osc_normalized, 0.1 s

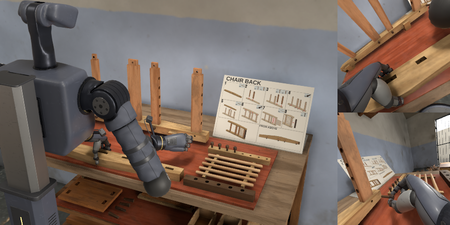R 515 -320 86, 85 -17 -51, 3 -93 36, 3, tips 15 34 124, 16 59 125, 6 45 63, -10 43 56, -22 42 51. L 320 -2 36, 0 -9 -100, -100 1 0, 67, tips 15 -6 125, 21 -87 126, 4 -88 125, -12 -88 122, -28 -87 109. Base. Camera -985 -917 1000, 82 38 -43, 41 -91 -1

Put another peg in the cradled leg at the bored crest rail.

[0.078, 0.014, -0.055, 0.006, -0.022, -0.009, 1.00, 0.000, 0.000, 0.000, 0.000, 0.000, 0.000, 0.000, 0.000, 0.000, 0.000, 0.000, 0.000, 0.000, 0.000, 0.000, 0.000, 0.000, 0.000, 0.000, 0.000, 0.000, -0.08, 0.000, 0.000, 0.000, 0.000, 0.000, 0.000, 0.000, 0.000, 0.000, 0.000, 0.000, 0.000, 0.000, 0.000, 0.000, 0.000, 0.000, 0.000]
